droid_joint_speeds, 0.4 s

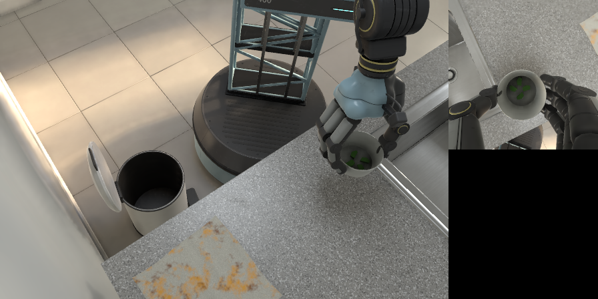R joints -7 14 11 127 -7 19 96, 620 168 1010, 34 11 -93, 29 -96 0, 79, tips 0 -55 176, 30 40 178, 0 47 178, -30 37 178. Torso joints 479. Camera 1054 -42 1684, -50 -6 -86, -16 99 3

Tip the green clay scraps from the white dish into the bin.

[0.41, -0.19, -0.02, 0.21, 0.28, -0.02, -0.40, 0.58, 0.000, 0.000, 0.000, 0.000, 0.000, 0.000, 0.000, 0.000, 0.000, 0.000, 0.000, 0.000, 0.000]
